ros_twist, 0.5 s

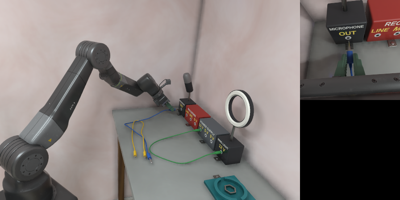R 811 -136 865, 53 -44 -72, -64 -77 0, 14. Base. Camera -183 -654 1373, 77 52 -39, 58 -81 6

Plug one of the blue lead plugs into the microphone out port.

twist: {linear: {x: 0.020, y: -0.015, z: 0.000}, angular: {x: 0.00, y: 0.00, z: 0.00}}
gripper: {position: 0.000}
cmd_vel: {linear: {x: 0.000, y: 0.000}, angular: {z: 0.000}}
